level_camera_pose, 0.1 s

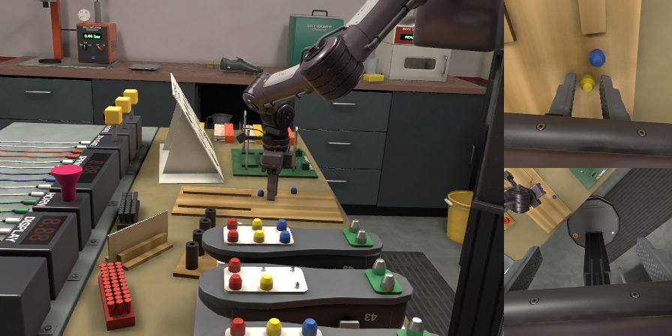R 225 -103 1371, 0 100 0, 58 0 81, 110. L 76 466 1195, 0 100 0, 19 0 98, 27. Base. Camera 487, 2 32 95, 100 -5 0
R556474593500600500558500581110 L519617549500600500519500598027 B500500500

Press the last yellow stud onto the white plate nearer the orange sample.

L519617549499600500519500598027
